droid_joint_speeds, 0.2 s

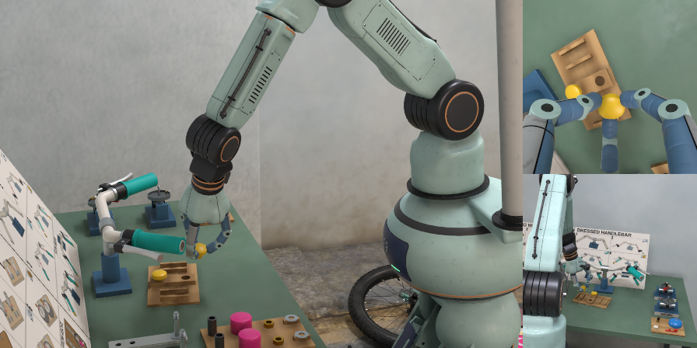R joints -16 33 107 -36 38 -76, 479 54 96, 11 -31 -94, -50 80 -32, 23, tips 0 -18 146, 18 10 146, -17 10 145. Torso joints 289. Base. Camera 575 1471 733, -15 -93 -33, -99 16 -1

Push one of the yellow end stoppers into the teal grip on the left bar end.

[-0.71, -0.06, 0.46, -1.80, 0.37, 1.82, 0.94, 0.000, 0.000, 0.000, 0.000, 0.000, 0.000, 0.000, 0.000, 0.000, 0.000, 0.000, 0.000, 0.00]
